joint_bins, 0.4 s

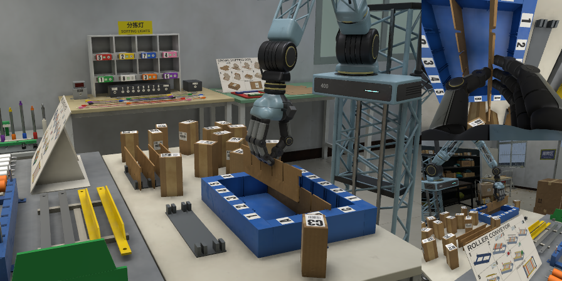R joints -19 39 -4 107 4 28 30, 705 175 193, 11 1 -99, 95 -30 10, 0, tips 0 -12 175, 30 9 177, 0 9 177, -30 9 178. Torso joints 586. Camera 1574 1032 548, -59 -77 -25, -79 61 -2

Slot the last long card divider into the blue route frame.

128 130 128 128 128 126 128 0 128 128 128 128 128 128 128 128 128 128 128 128 128
